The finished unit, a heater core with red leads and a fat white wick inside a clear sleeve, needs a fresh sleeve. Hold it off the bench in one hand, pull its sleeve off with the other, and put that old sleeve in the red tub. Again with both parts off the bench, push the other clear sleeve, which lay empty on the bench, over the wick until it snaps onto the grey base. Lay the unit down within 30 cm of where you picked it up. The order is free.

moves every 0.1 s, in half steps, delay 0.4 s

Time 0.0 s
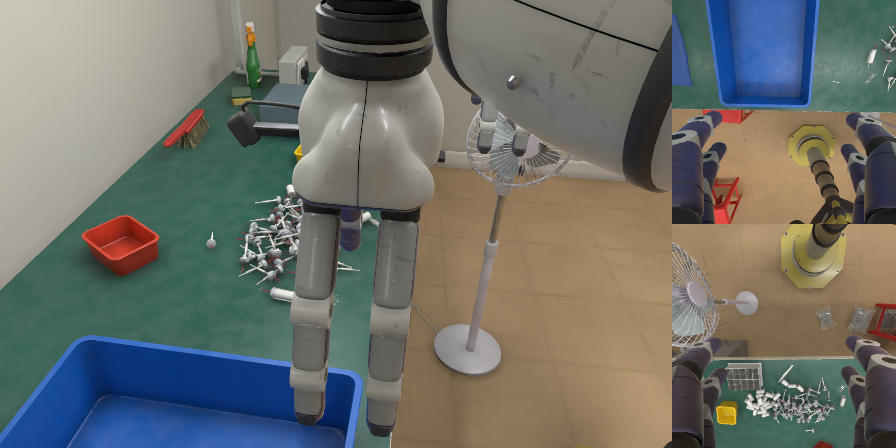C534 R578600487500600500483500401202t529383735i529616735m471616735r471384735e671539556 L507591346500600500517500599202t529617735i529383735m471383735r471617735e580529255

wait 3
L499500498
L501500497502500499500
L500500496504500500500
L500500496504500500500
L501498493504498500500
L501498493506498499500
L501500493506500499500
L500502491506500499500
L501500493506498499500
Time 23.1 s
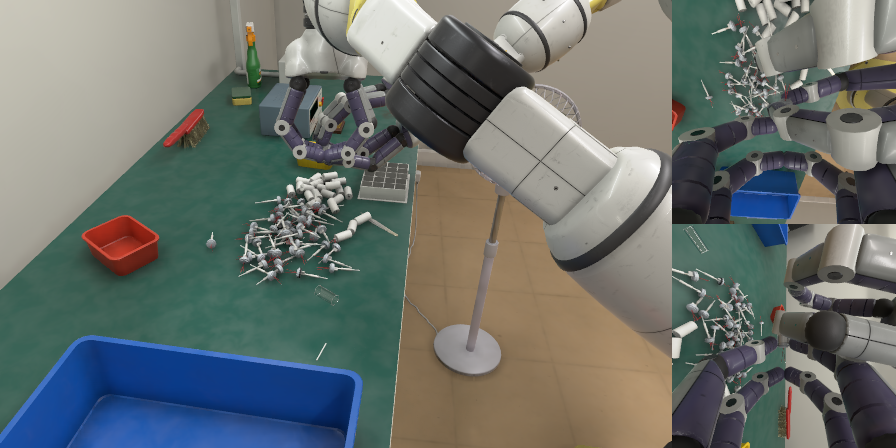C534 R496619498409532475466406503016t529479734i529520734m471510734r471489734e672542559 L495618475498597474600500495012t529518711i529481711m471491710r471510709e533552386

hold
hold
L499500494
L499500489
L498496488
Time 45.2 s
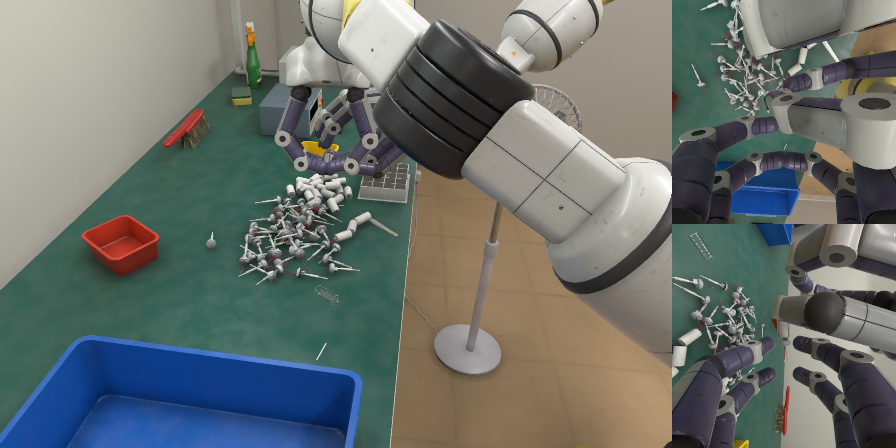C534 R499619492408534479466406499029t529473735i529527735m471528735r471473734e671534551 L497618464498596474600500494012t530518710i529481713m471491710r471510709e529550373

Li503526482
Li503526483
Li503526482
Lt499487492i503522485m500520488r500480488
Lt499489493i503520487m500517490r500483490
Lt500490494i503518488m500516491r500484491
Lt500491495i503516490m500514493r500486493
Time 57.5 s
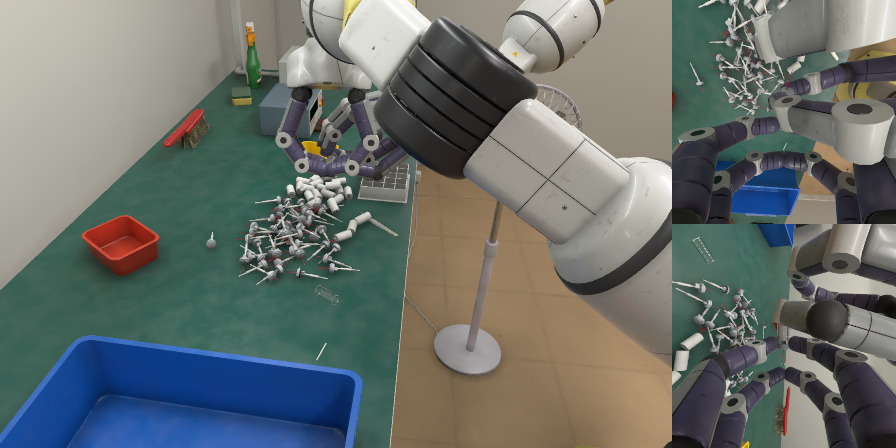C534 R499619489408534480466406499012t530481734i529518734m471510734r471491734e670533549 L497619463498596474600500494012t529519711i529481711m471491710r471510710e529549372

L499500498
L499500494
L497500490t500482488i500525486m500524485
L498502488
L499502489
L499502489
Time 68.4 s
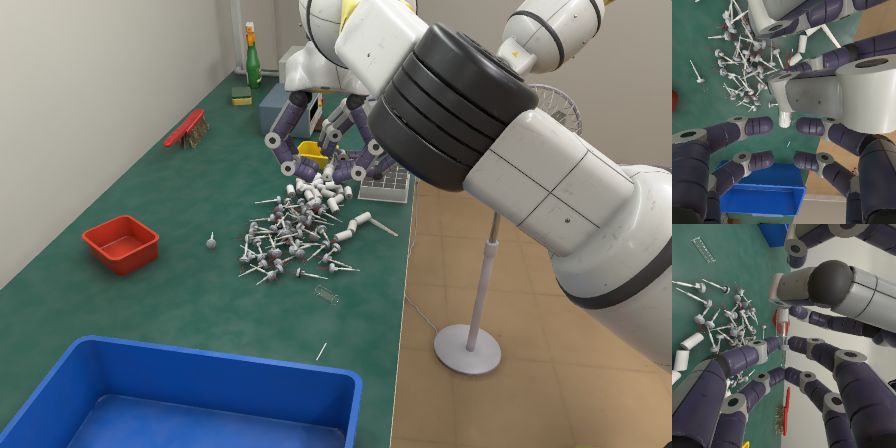C534 R499619489408534480466406499011t530482733i529518733m471510734r471492734e670534549 L496619458496597474599501489031t530528711i529472711m471472711r471527711e526549365

L499514498
hold
L500502500
hold
hold
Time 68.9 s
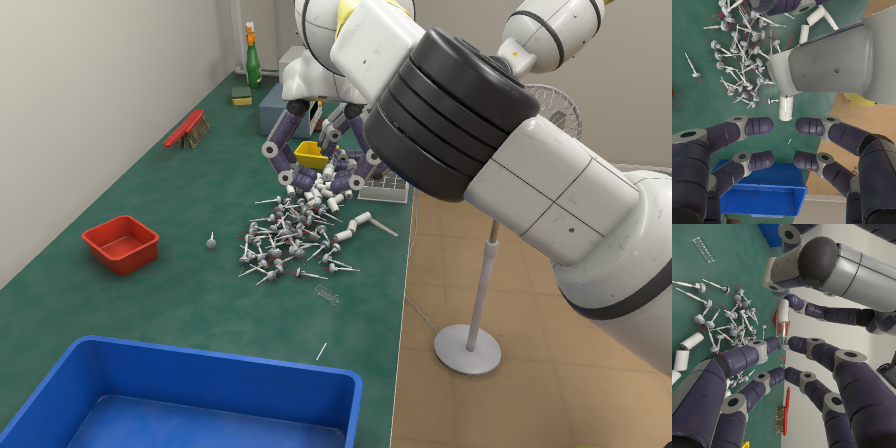C534 R499619489408534480466406499011t530482733i529518733m471510734r471492734e670534549 L495621454496597474599501489031t530528711i529472711m471472711r471527711e525549361

Lt500494500i500505500m500505500r500495500
hold
Li500505500m500505500r500495500
Lt500497500i500505500m500505500r500495500
Li500505500m500505500r500495500
Lt500497500i500505500m500505500r500495500
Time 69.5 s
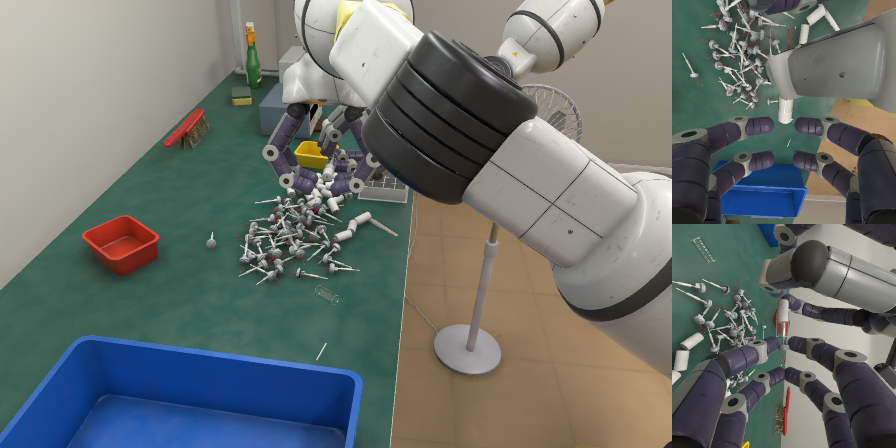C534 R499619489408534480466406499011t530482733i529518733m471510734r471492734e670534549 L495622454496597474599501489025t530525711i529474711m471474711r471525711e525549361

Lt500496500i500505500m500505500r500495500
Lt500496500i500505500m500505500r500495500
Lt500496500i500505500m500505500r500495500
Lt500496500i500505500m500505500r500495500
Lt500496500i500506500m500505500r500495500
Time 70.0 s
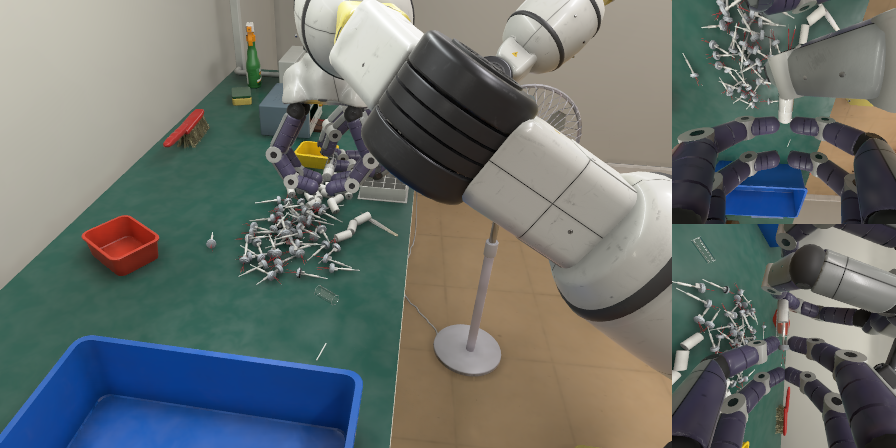C534 R499619489408534480466406499011t530482733i529518733m471510734r471492734e670534549 L495622454496597474599501489013t530520711i529482711m471482711r471518711e525549361

Lt500495500m500504500
Lt500495500
Lt500498498i500504497m500505497r500495497
Lt500494496i500511494m500511494r500489494
Lt500493495i500513492m500514492r500486492
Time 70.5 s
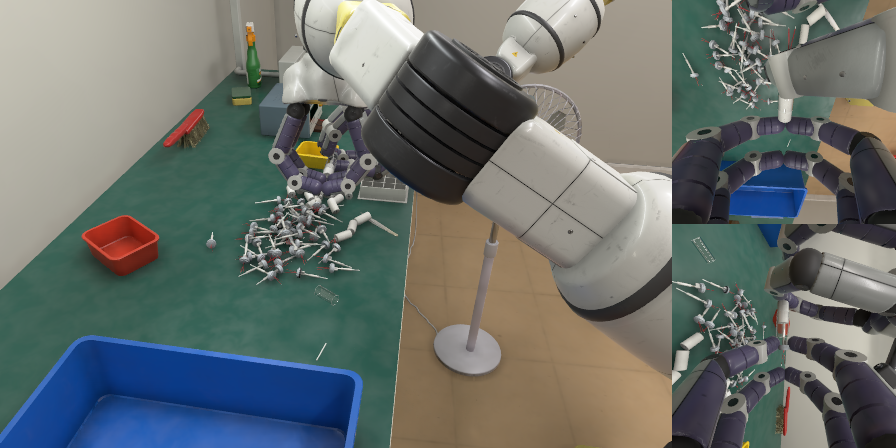C534 R499619489408534480466406499011t530482733i529518733m471510734r471492734e670534549 L495622454496597474599501489000t530513711i529490711m471489711r471511712e525549361

Lm500513493r500487493
hold
Li500511494
hold
hold
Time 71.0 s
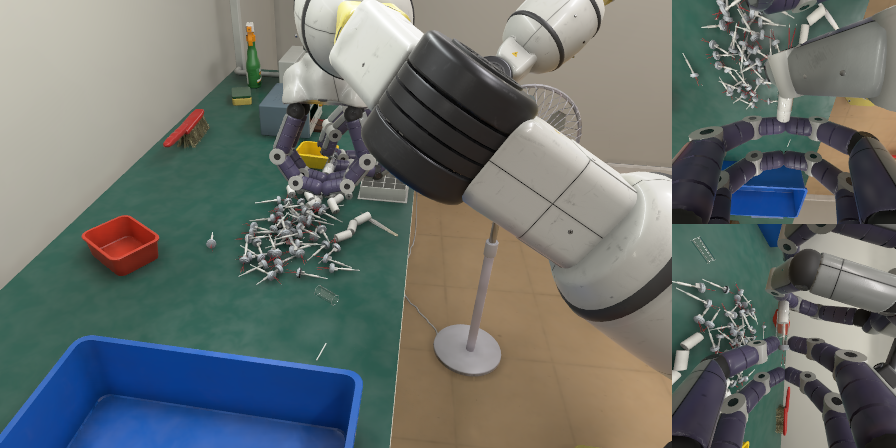C534 R499619489408534480466406499011t530482733i529518733m471510734r471492734e670534549 L495622454496597474599501489000t530511710i529491710m471490711r471510711e525549361

L501500502
L501498506
L500498509
L501498511t500493496i500512493m500513493r500487493
L501500511t500491495i500515492m500516491r500484491
L501500511t500493496i500511494m500512493r500488493
L501500511
L503500510i500512493m500513493r500487493
L501500511i500511493
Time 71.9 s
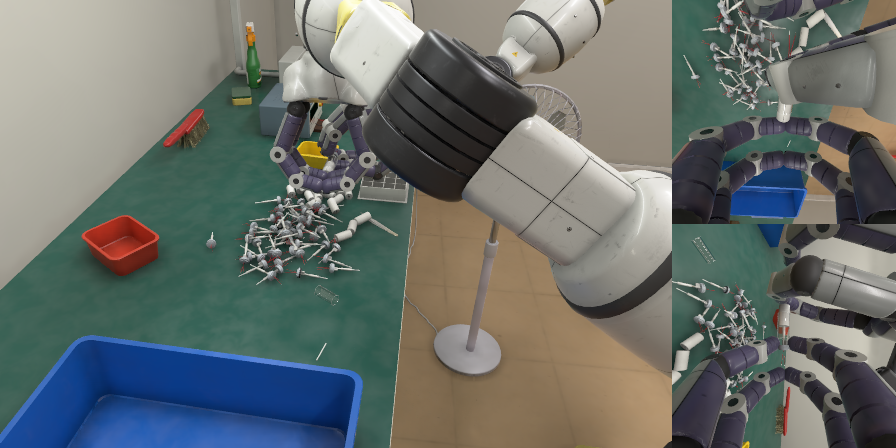C534 R499619489408534480466406499011t530482733i529518733m471510734r471492734e670534549 L495622455497597474599501489000t530511710i529491710m471490711r471510711e525549362

L501500511i500512493
Li500511493
Lt500492495i500513492m500515492r500485492
L501500502t500493496i500511494m500512493r500488493
hold
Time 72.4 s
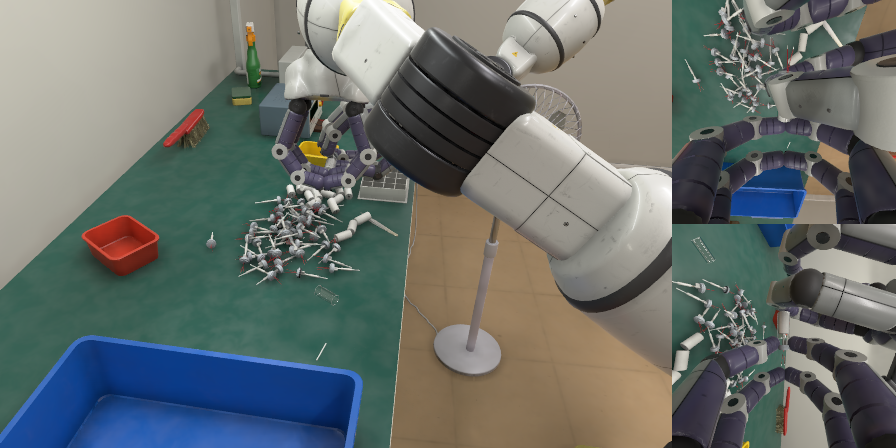C534 R499619489408534480465406499011t530482733i529518733m471510734r471492734e670533549 L496622458496597474599501489000t530511710i529492710m471490711r471510711e526550366

Lm500513493r500487493
L499500498t500495496i500509494m500510494r500490494
L500500496502500499500t500503499i500498497m500499497r500501497
L499498494508500498500t500512500i500486499m500487499r500513499
L500496491517500498500t500515502i500482501m500483500r500517500
L498494492523502497500t500512501
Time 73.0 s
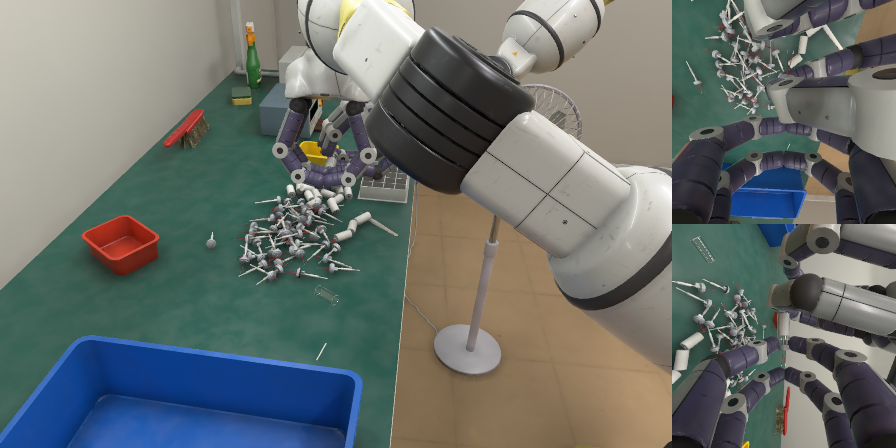C534 R499619490408534480466406499011t530482733i529518733m471510734r471492734e670534549 L496622459496597474599501489000t530511710i529492710m471490711r471510711e526550366

L499494494527502495500i500492501
L499496498526502493500
L499498503520500494500e490508451
L501498511512500496500
L501498520
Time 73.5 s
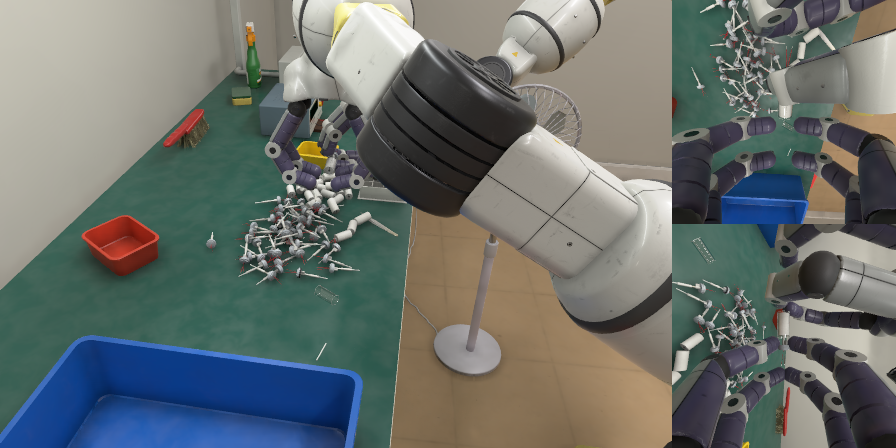C534 R499619489408534480466406499011t530482733i529518733m471510734r471492734e670534549 L496621458497599488599501488028t530527711i529474711m471473710r471527710e523551353

L501498524502500499500
L502500526
L504498521
L504498516
L501500511
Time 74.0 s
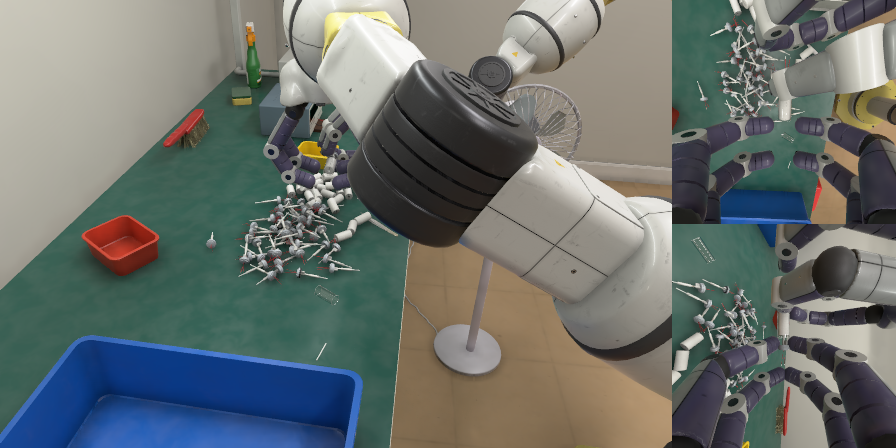C534 R499619489408534480466406499011t530482733i529518733m471510734r471492734e670534549 L496621461500600498599500488029t530528710i529473710m471473710r471527710e522552348

hold
hold
hold
hold
L500498496t500494500i500505500m500505500r500495500
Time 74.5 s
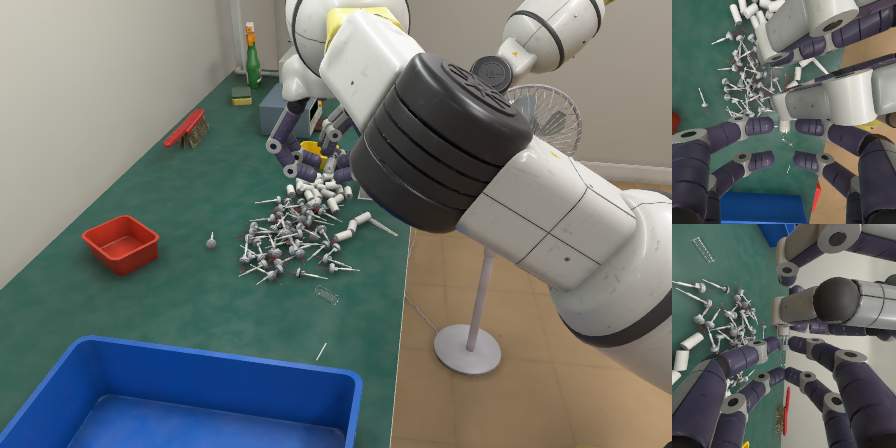C534 R499619489408534480466406499011t530482733i529518733m471510734r471492734e670534549 L497621465500600498599500488029t530528710i529473710m471473710r471527710e522552353

L501498493
L499498494t500495500i500505500r500495500
L499500498t500497500i500505500m500505500r500495500
Lt500497500i500505500m500505500r500495500
Li500505500m500505500r500495500
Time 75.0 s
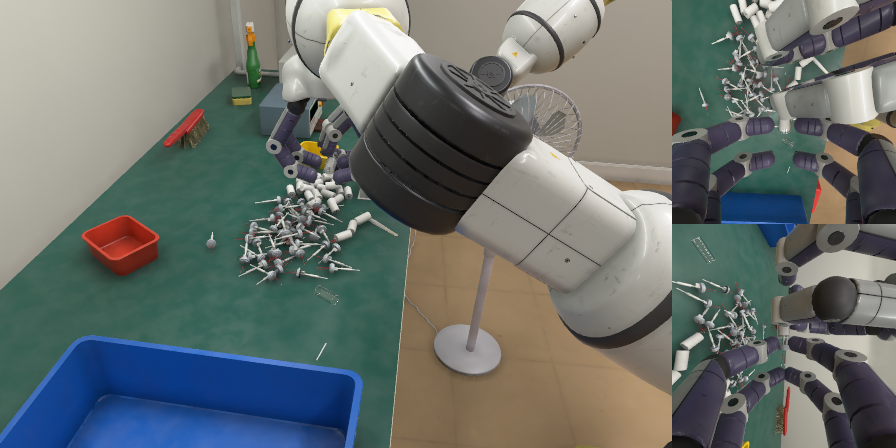C534 R499619489408534480466406499011t530482733i529518733m471510734r471492734e670534549 L497620465500600498599500488024t530525711i529475710m471475710r471525710e522552353

Lt500497500i500505500m500505500r500495500
Lt500501500i500499500m500505500r500495500
Li500499499m500505500r500495500
Lm500505500r500495500
Lm500505500r500495500
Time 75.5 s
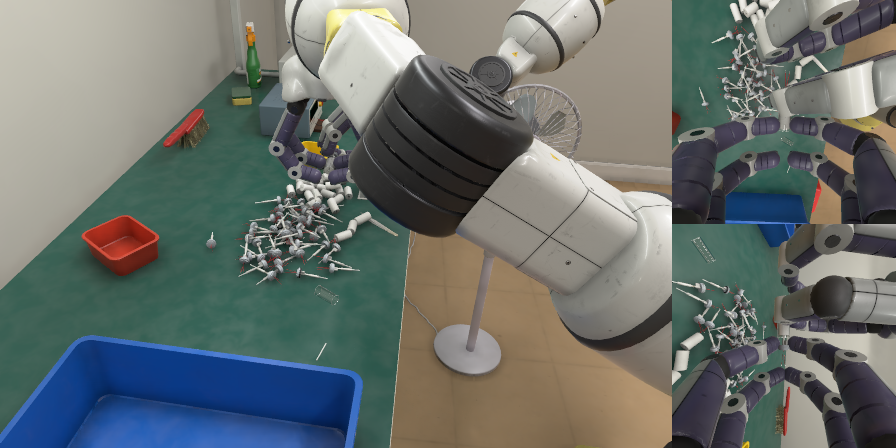C534 R499619489408534480466406499011t530482733i529518733m471510734r471492734e670534549 L497620464500600498599500488013t530520711i529482711m471482710r471518710e522552352

Lt500497499i500502499m500501499r500499499
Lt500494498i500507498m500505497r500495497
Lt500494500i500504501m500503500r500497500
L499500498t500498499i500502499m500503499r500497499
L498500492t500496497i500506496m500506497r500494497
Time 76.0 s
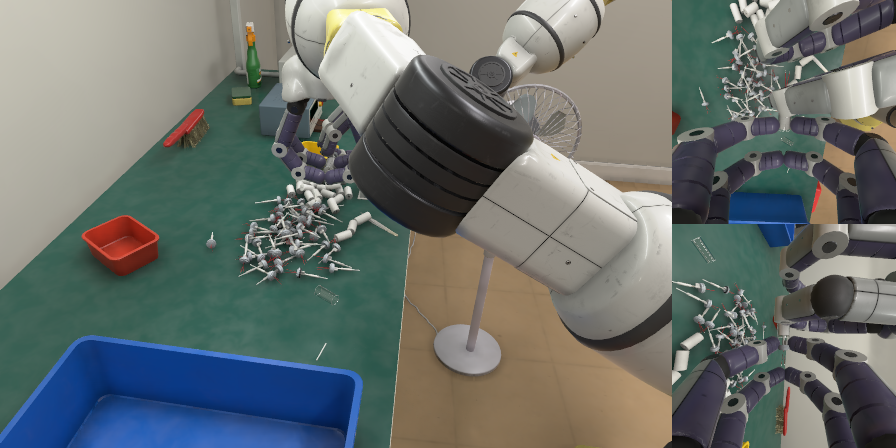C534 R499619489408534480466406499011t530482733i529518733m471510734r471492734e670534549 L497620464500600498599500488014t530521711i529481710m471488711r471511711e522552352

L499500485t500493495i500511493m500510494r500490494
L497500481m500510494r500490494
L498500483t500492495i500512494m500511494r500489494
L499502489
hold
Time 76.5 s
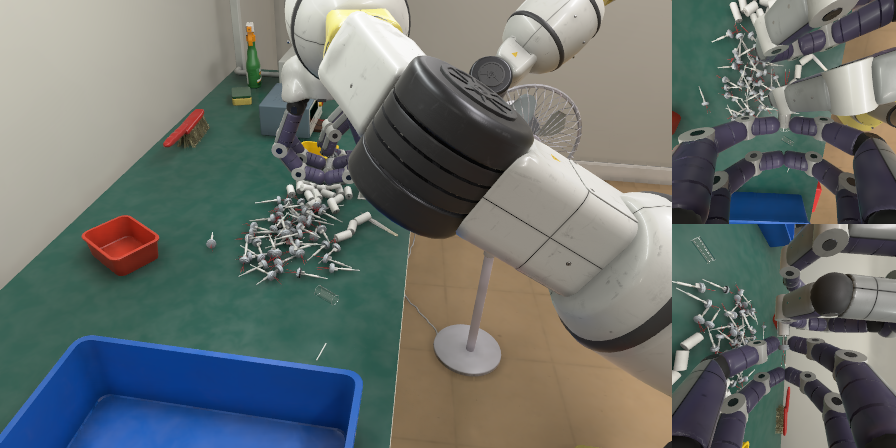C534 R499619489408534480466406499011t530482733i529518733m471510734r471492734e670534549 L496620463500600498599500488012t530519711i529481711m471489710r471510710e522552352

Lt499492496
hold
hold
hold
L499498498498500501500
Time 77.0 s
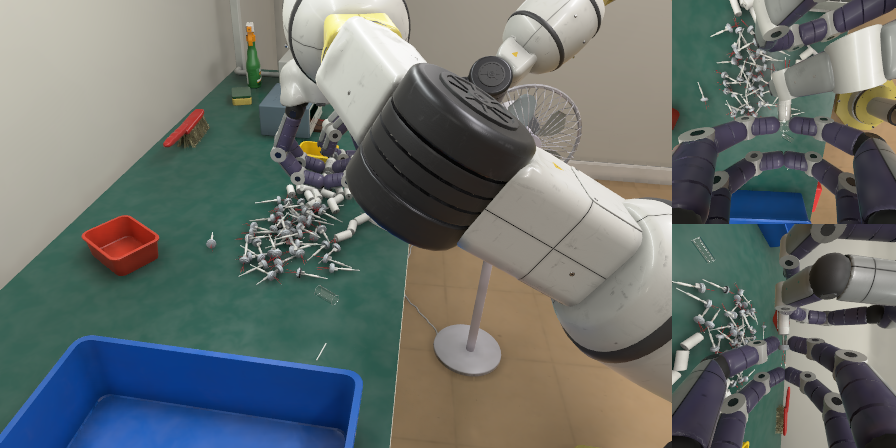C534 R499619489408534480466406499011t530482733i529518733m471510734r471492734e670534549 L496621461500600498599500488012t530519711i529481711m471490710r471510710e521552348

L500498496496500500500
L500498496
L500500496
hold
hold
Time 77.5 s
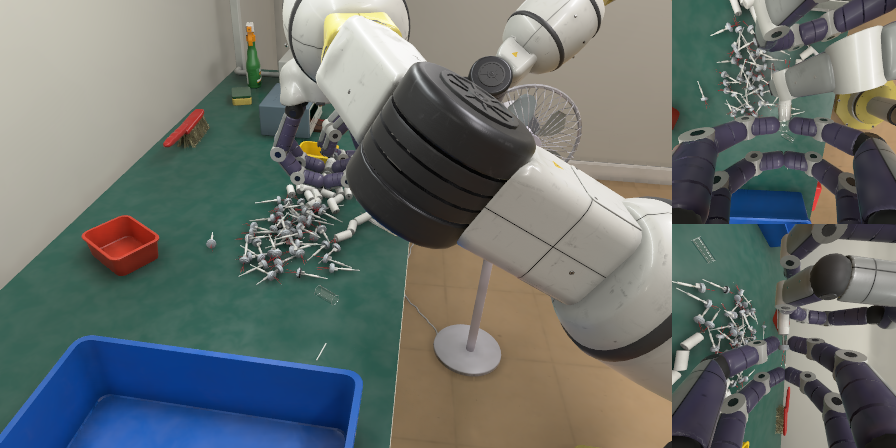C534 R499619489408534480466406499011t530482733i529518733m471510734r471492734e670534549 L496620460500600497599500488012t529519711i529481711m471490710r471510710e521552348

hold
L499500498
L498500496
L500500496
L500500496
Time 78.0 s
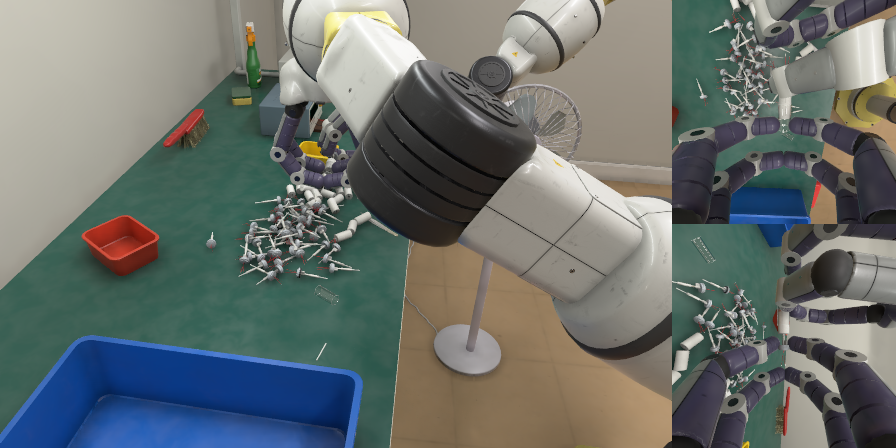C534 R499619489408534480466406499011t530482733i529518733m471510734r471492734e670534549 L496620460500600496599500488012t529519711i529481711m471490710r471510710e521552349

L500498496
hold
L500500500
hold
hold
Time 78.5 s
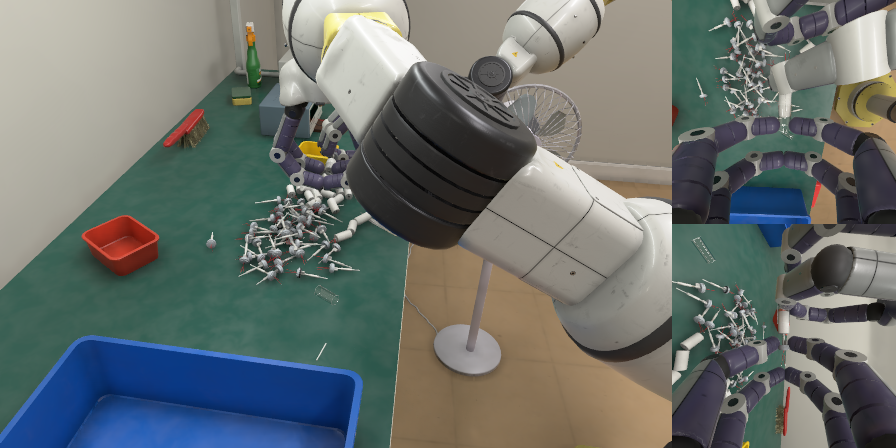C534 R499619489408534480466406499011t530482733i529518733m471510734r471492734e670534549 L496620459500600496599500488012t529519711i529481711m471490710r471510710e521552348

L499500498
L499500494
L498500492
L498500492
L499500494
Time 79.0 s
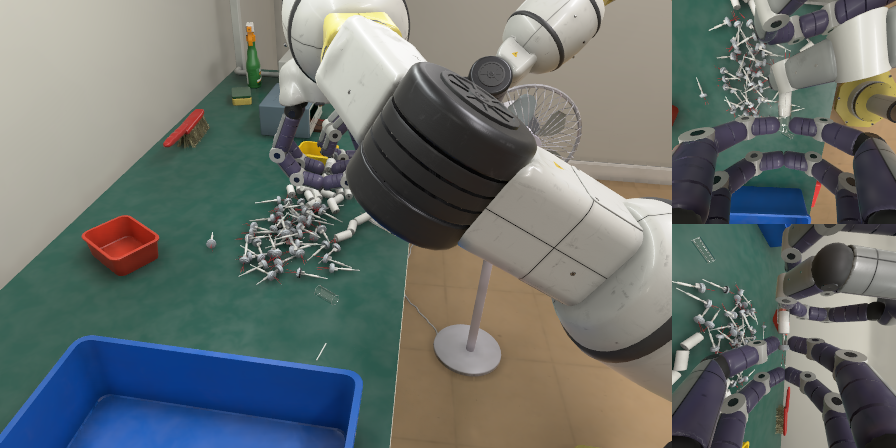C534 R499619489408534480466406499011t530482733i529518733m471510734r471492734e670534549 L496620458500600496599500488012t529519711i529481711m471490710r471510710e521552348

hold
hold
hold
L501500497i499511494e504492498
L500500496i499511494
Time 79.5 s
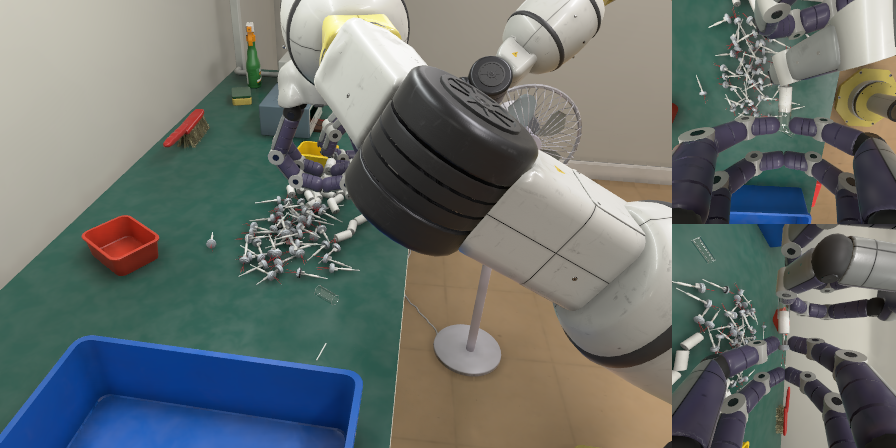C534 R499619489408534480466406499011t530482733i529518733m471510734r471492734e670534549 L496620457500600496599500488012t529519711i529481711m471490710r471510710e521552346

L501500493i499512494
L499502489i499512494
Li499512494
L500500496i499511494
Li498511494
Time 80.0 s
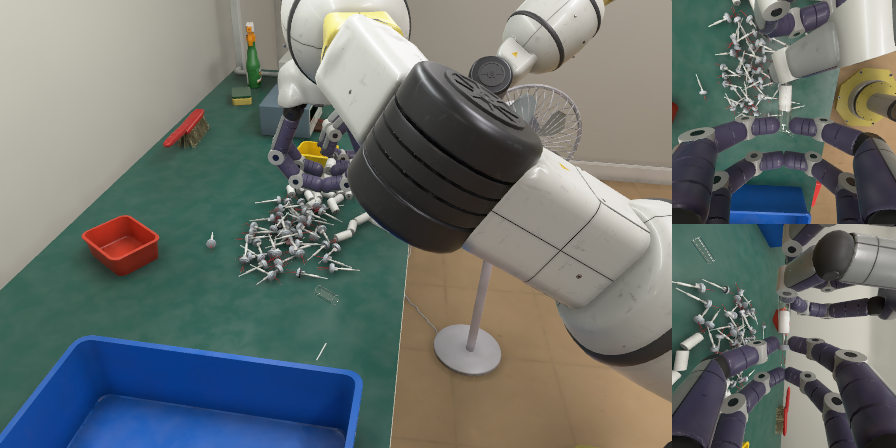C534 R499619489408534480466406499011t530482733i529518733m471510734r471492734e670534549 L496620456500600496599500488012t529519711i529481711m471490710r471510710e521551345

Li498511494
Li498512494
Li498512494
L498500496i498512494
L498500492i498511494
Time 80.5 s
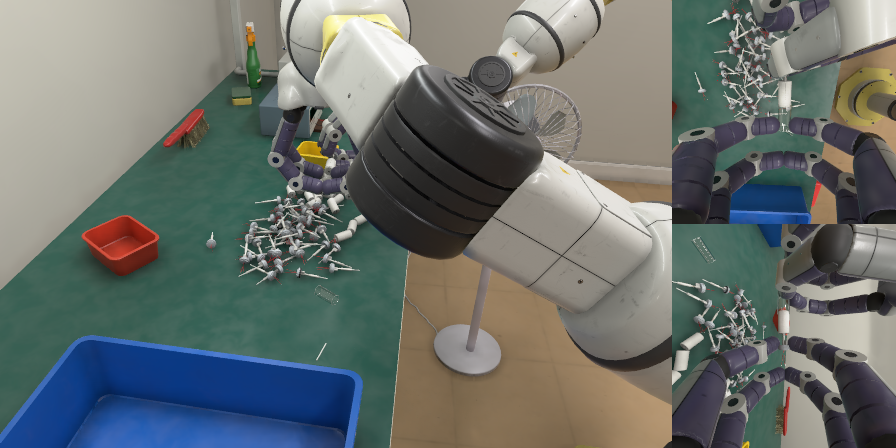C534 R499619489408534480466406499011t530482733i529518733m471510734r471492734e670534549 L496620455500600496599500488012t529519711i529481711m471490710r471510710e521551344

L499500485i498511494
L498500479i498511494
L498502474i498511494
L496502471i498511494
L496502475i498511494
Lt501492495i498511494
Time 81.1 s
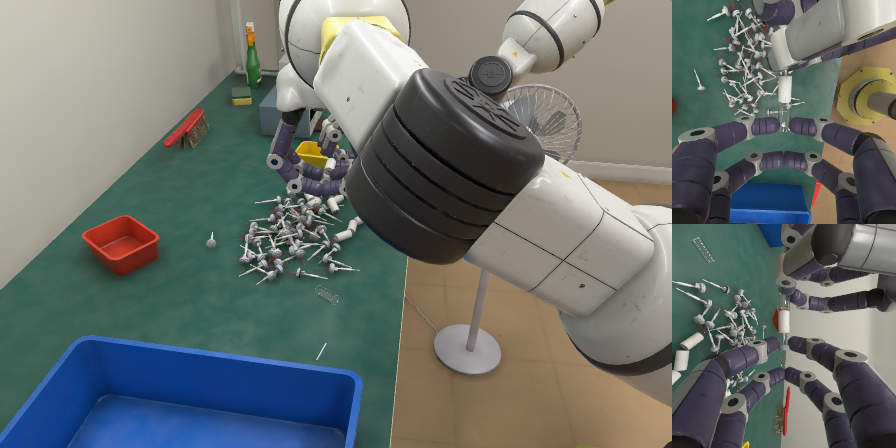C534 R499619489408534480466406499011t530482733i529518733m471510734r471492734e670534549 L495620453500600496599500488012t529519711i529481711m471490710r471510710e521552342

L501500497i498511494
Li498511494
Li498511494
L494500501i498511494
L480502501501500502500i498511494
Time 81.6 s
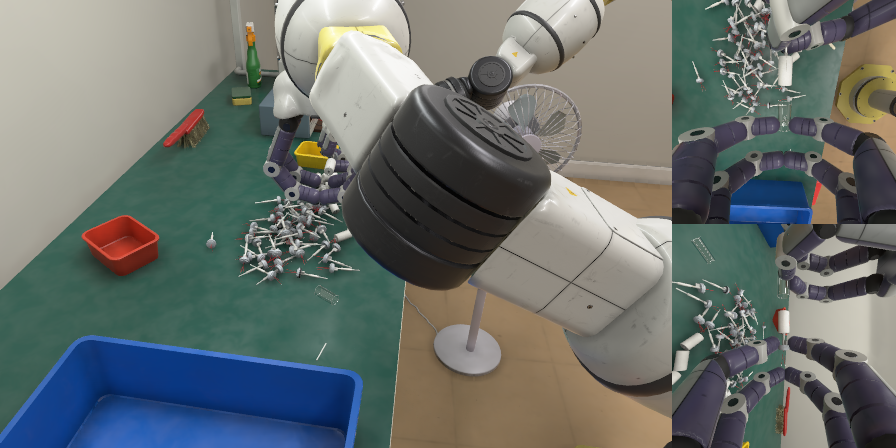C534 R499619489408534480466406499011t530482733i529518733m471510734r471492734e670534550 L495621447500600496599500488012t530519711i529481711m471490710r471510710e520553336

L462502501502500504500i498511494
L442504501503500505500i498511494e497504504
L421506505506500508500i498511494e496508505
L403510505507500510500i498511494e494512505
L394512503506500512500i498511494
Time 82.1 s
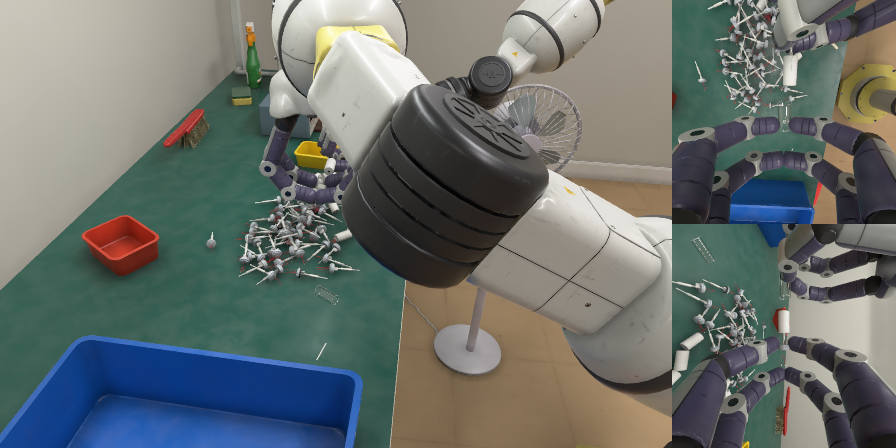C534 R499619489408534480466406499011t530482733i529518733m471510734r471492734e670534549 L492621447499600496599501488012t530519711i529481711m471490710r471510710e520553337

L390512505507500514500i498511494
L392514504507500514500i498511494
L395518505507500514500i498511494
L393520506507500514500i498511494e493518513
L393522506508498516500i498511494e492518515
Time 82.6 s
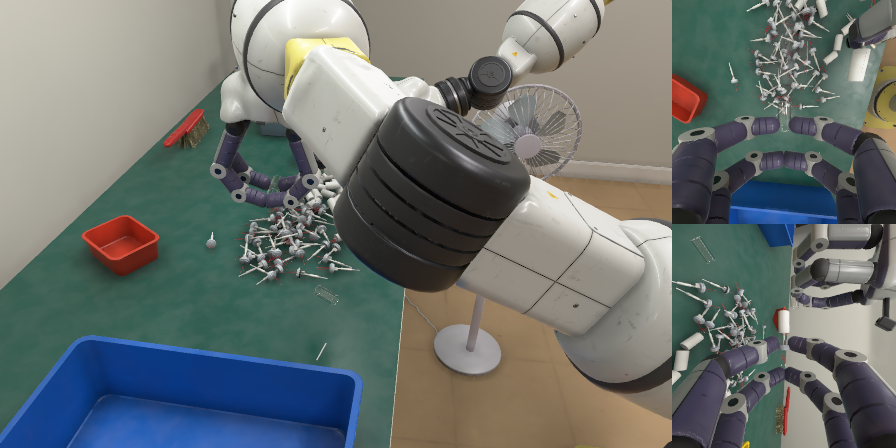C534 R499619489408534480465406499011t530482733i529518733m471510734r471492734e670533549 L469623449494600501599506488012t530519711i529481711m471490710r471510710e519556339

L392524504508498516500i498511494e492522515
L393530506508500516500i498511494e492526515
L393532506506500517500i498511494
L393532506506500517500i498511494
L395534505506500517500i498511494
